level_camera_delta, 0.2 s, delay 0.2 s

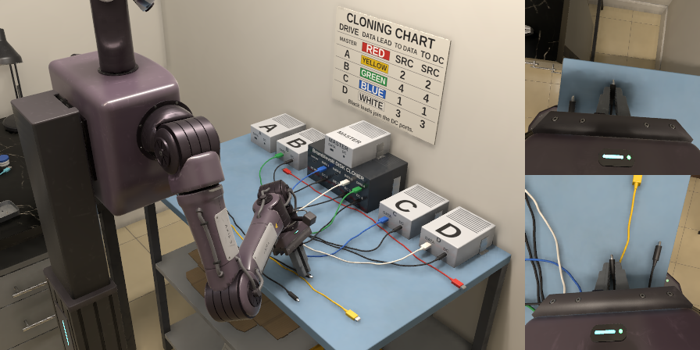R 92 976 1161, 35 90 -25, -58 -1 -82, 9. L -312 978 1693, -27 91 33, 77 0 63, 9. Base. Camera 995, -1 52 86, 100 1 0

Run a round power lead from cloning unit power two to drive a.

R498486507504496495491 L506486497503505495491 B500500500
